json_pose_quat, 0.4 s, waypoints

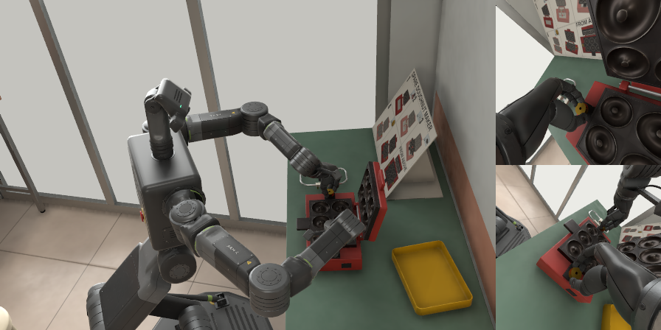R 424 -289 86, 0 0 -100, 18 98 0, 20, tips 16 30 124, 24 64 125, 6 64 124, -10 43 56, -22 42 51. L 519 -50 87, 0 0 -100, -82 -57 0, 20, tips 16 -29 124, 24 -64 125, 6 -64 125, -10 -43 56, -22 -42 50. Base. Camera -35 -1360 1372, 17 76 -62, 94 -31 -12
{"right": {"position": [0.424, -0.289, 0.086], "rotation": [0.001, 0.091, 0.996, 0.001], "gripper": 0.020, "thumb": [0.016, 0.030, 0.124], "index": [0.024, 0.064, 0.125], "middle": [0.006, 0.064, 0.124], "ring": [-0.010, 0.043, 0.056], "little": [-0.022, 0.042, 0.051]}, "left": {"position": [0.519, -0.050, 0.087], "rotation": [0.000, 0.885, -0.465, 0.002], "gripper": 0.020, "thumb": [0.016, -0.029, 0.124], "index": [0.024, -0.064, 0.125], "middle": [0.006, -0.064, 0.125], "ring": [-0.010, -0.043, 0.056], "little": [-0.022, -0.042, 0.050]}, "base": [0.000, 0.000, 0.000]}

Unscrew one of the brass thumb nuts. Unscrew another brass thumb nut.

{"right": {"position": [0.424, -0.286, 0.088], "rotation": [-0.002, 0.152, 0.988, 0.000], "gripper": 0.024, "thumb": [0.015, 0.027, 0.124], "index": [0.024, 0.067, 0.125], "middle": [0.006, 0.067, 0.125], "little": [-0.021, 0.041, 0.052]}, "left": {"position": [0.520, -0.048, 0.089], "rotation": [-0.001, 0.853, -0.521, 0.001], "gripper": 0.024, "thumb": [0.016, -0.028, 0.124], "index": [0.024, -0.067, 0.125], "middle": [0.006, -0.067, 0.125], "ring": [-0.010, -0.042, 0.056]}}
